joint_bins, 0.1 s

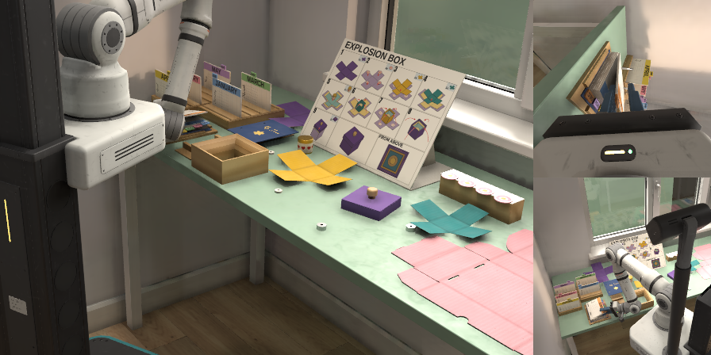R joints 1 74 135 141 97 -116, 479 128 30, 76 60 -26, 12 26 96, 20. Torso joints 575. Base. Camera -1118 -1030 713, 81 43 -40, 47 -88 3

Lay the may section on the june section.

129 128 128 122 126 125 47 128 128 128 128
